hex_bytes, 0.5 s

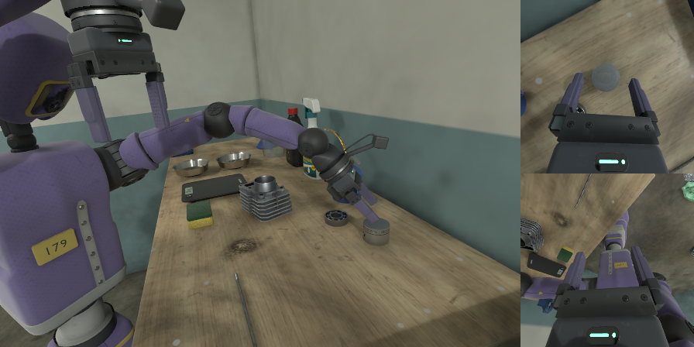R -148 33 309, 0 100 0, -50 0 -87, 68. L 202 271 501, 60 77 -23, -34 -1 -94, 68. Camera 345, -3 33 94, 99 10 0

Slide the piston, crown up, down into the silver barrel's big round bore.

8008007FF7FC7FB8000007397F9999812801810000
